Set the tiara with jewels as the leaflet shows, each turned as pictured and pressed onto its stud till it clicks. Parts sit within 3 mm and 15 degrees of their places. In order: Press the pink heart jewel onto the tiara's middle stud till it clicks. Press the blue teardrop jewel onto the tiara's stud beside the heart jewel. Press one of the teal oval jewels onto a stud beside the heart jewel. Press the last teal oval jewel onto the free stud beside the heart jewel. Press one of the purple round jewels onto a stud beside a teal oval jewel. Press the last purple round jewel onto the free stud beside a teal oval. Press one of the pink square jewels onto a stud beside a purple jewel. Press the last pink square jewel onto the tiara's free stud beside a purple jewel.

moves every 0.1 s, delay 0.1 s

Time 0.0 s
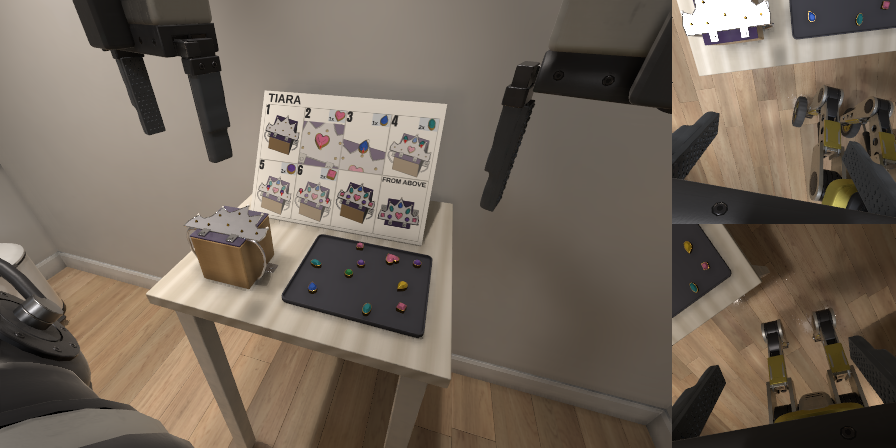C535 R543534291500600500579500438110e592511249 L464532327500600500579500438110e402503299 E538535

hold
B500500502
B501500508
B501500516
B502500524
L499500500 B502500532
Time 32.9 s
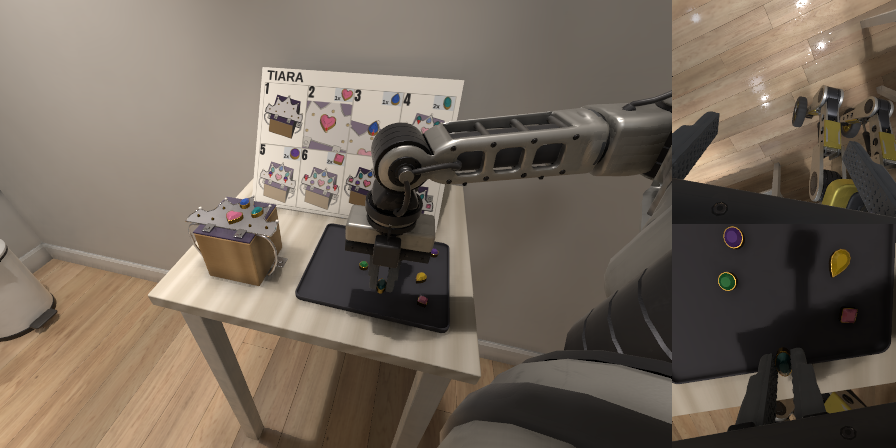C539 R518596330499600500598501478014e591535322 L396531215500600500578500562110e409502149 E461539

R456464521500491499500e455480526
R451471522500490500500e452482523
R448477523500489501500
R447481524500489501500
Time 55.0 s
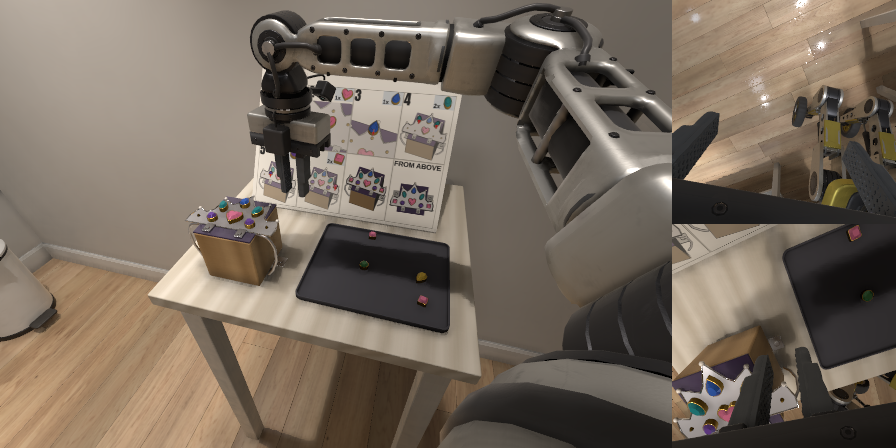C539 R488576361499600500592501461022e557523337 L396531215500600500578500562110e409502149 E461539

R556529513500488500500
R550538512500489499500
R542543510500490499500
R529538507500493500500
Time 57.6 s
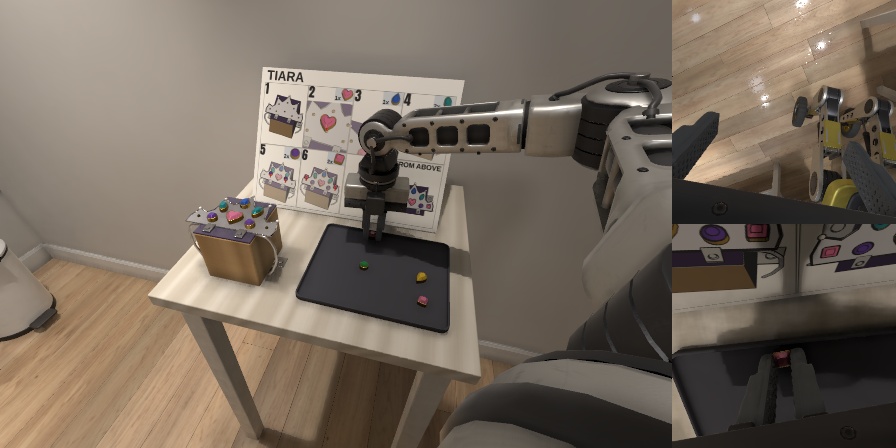C539 R521607368500600500598500482014e580535330 L396531215500600500578500562110e409502149 E461539

R478455490500531500500
R469457486500538500500e482484508
R466465484499541500500
R464473483499542500500
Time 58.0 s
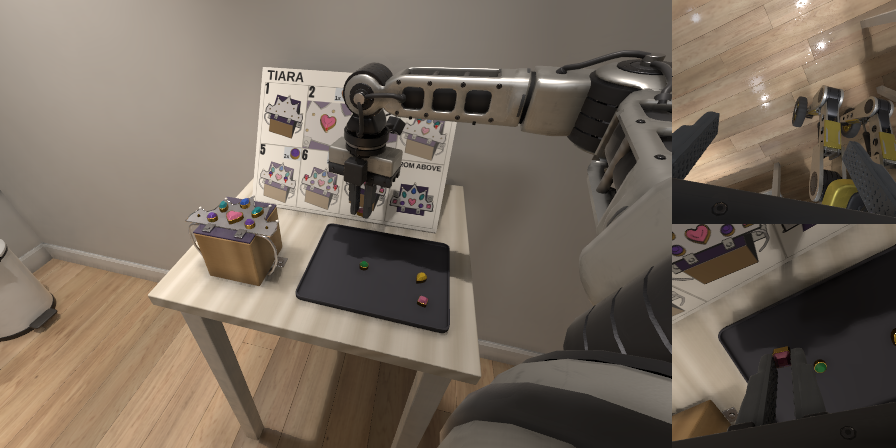C539 R512589365500600501584501445014e577530332 L396531215500600500578500562110e409502149 E461539

R462479483500543500500
R459483482500543500500
R457486480500543500500e464486508
R453490479500542500500
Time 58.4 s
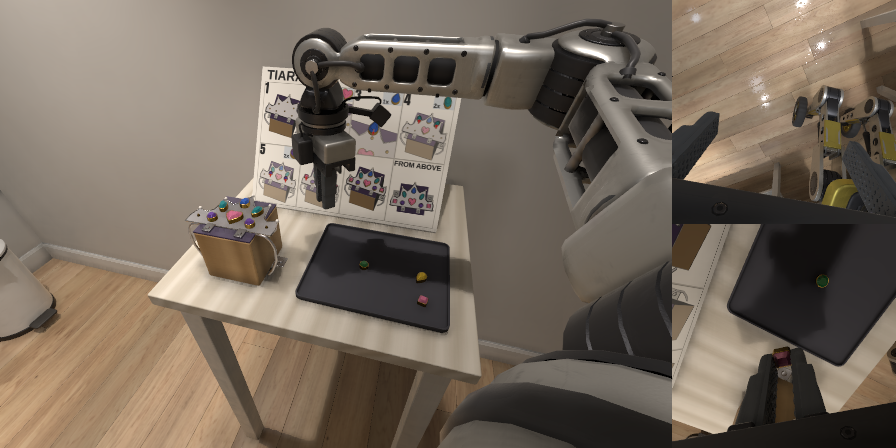C539 R496579357500600500536500407014e565525336 L396531215500600500578500562110e409502149 E461539

R452494478500539500500
R461499482500529500500
R474503487500519501500
R487503494500509501500
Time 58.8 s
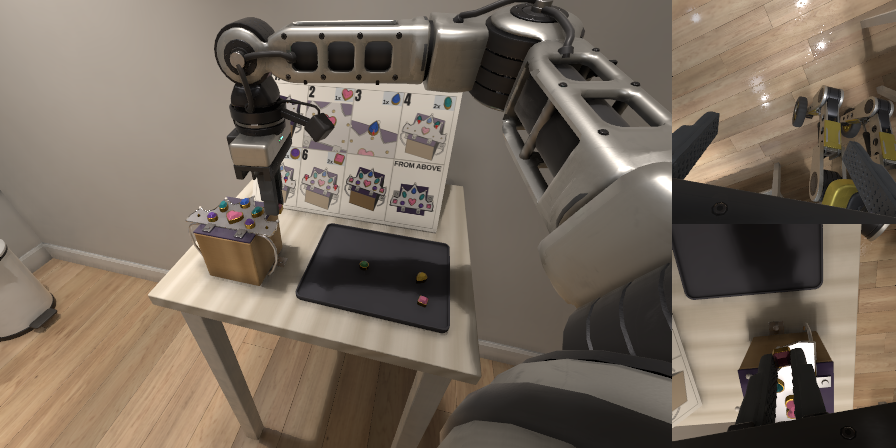C539 R477576348501600500482500402014e548521338 L396531215500600500578500562110e409502149 E461539

hold
hold
hold
hold
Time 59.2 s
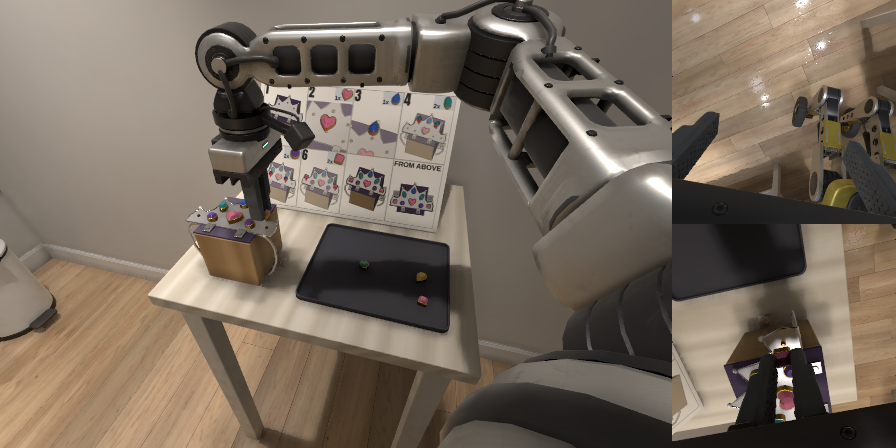C539 R473577347500600500474500403014e545521338 L396531215500600500578500562110e409502149 E461539

R500506500500501500500
R501511500500502500500
R501512500
R500508500
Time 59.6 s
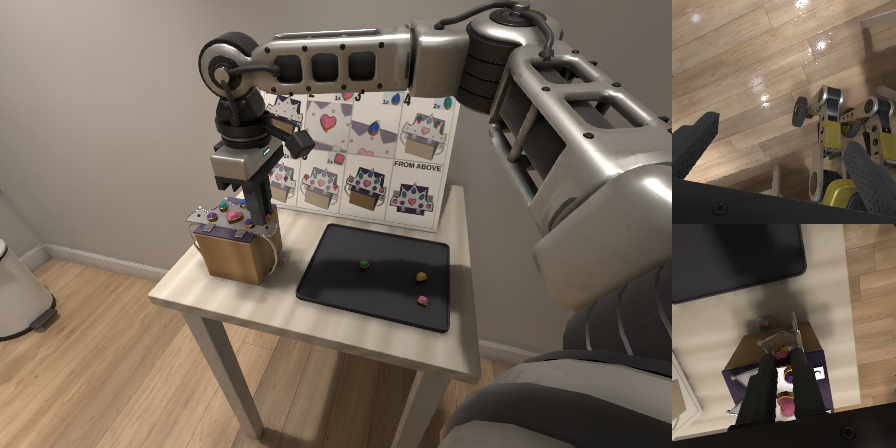C539 R473580347500600500473500404014e545522338 L396531215500600500578500562110e409502149 E461539

R500506500
R500506500
R500506500
R500505500
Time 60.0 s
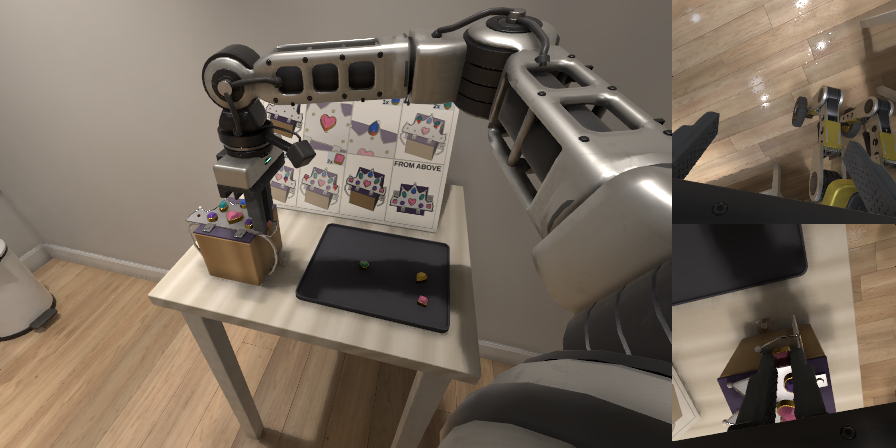C539 R473582347500600500473500404014e545523339 L396531215500600500578500562110e409502149 E461539

hold
hold
R500502500
R500500500
R500499500
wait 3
R500500500500500500514
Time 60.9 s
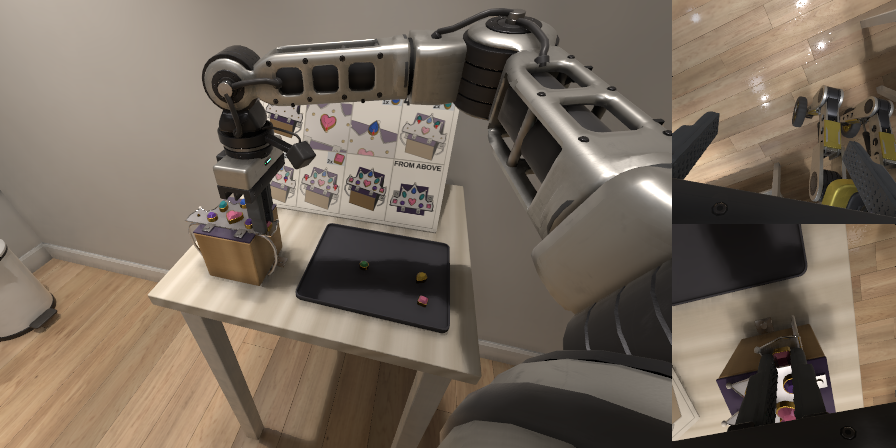C539 R473583347500600500473500404014e545523339 L396531215500600500578500562110e409502149 E461539

R500500500500500500506
hold
hold
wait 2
R500493500
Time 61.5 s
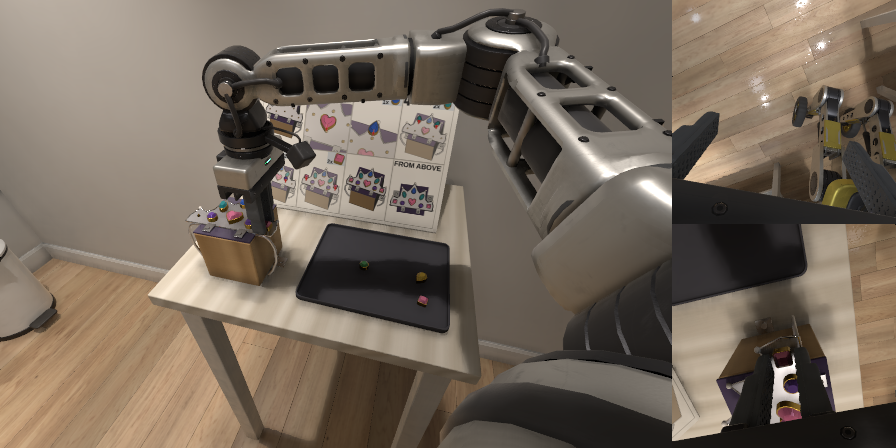C539 R473583347500600500473500404020e545523339 L396531215500600500578500562110e409502149 E461539

R502485500
R511481497500501500500
R523485493500502500507e523492497
R539493489500503500500e539497495
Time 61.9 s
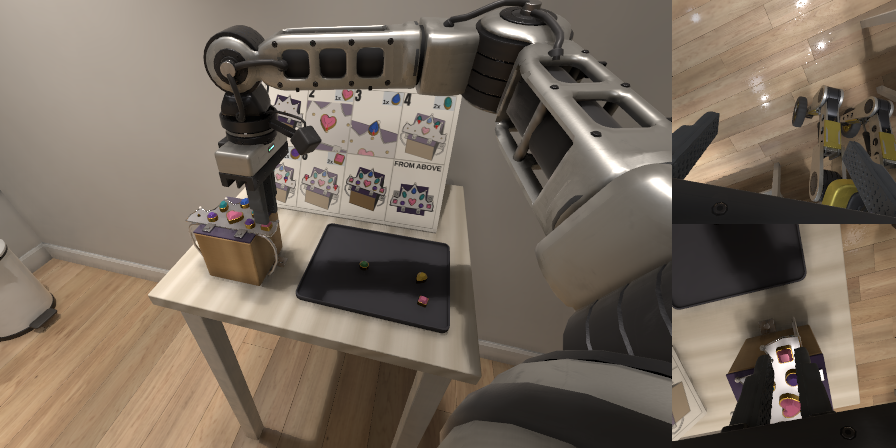C539 R477577346500600500472500404020e547521338 L396531215500600500578500562110e409502149 E461539

R551502486500504500500e550505492
R557509485500506500500e555512488
R557512484500506500500e555515483
R556516484499506499500e555516478
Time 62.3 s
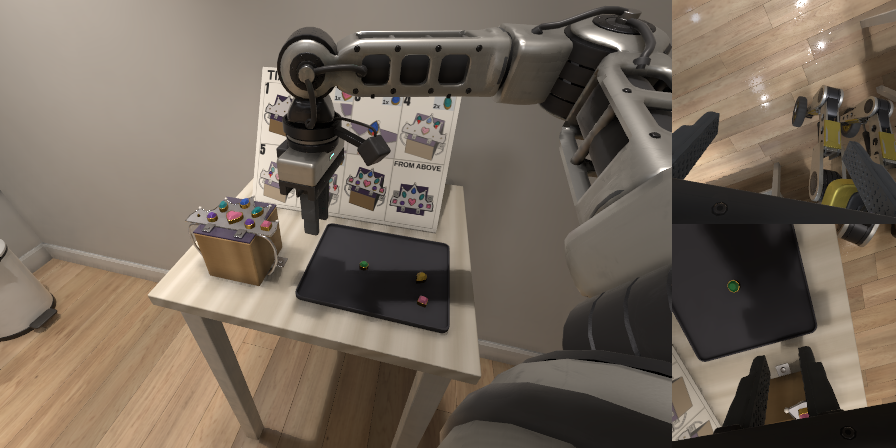C539 R498578340499600501465500406027e567523334 L396531215500600500578500562110e409502149 E461539

R555519484499506499500
R554522485500507499500
R553526485500506499500
R549531486499506500500
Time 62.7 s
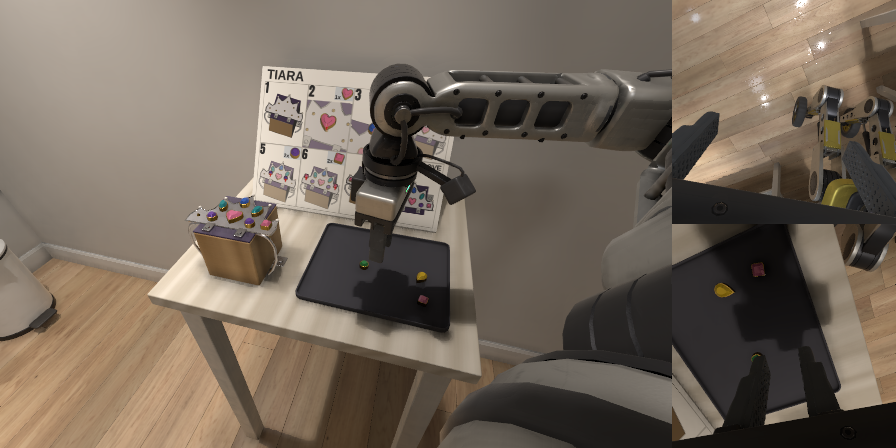C539 R521586333500600501457501410027e590531323 L396530215500600500578500562110e409502149 E461539

R544534487499505500500
R532530491500503499500
R518522495500502499500
R508512498
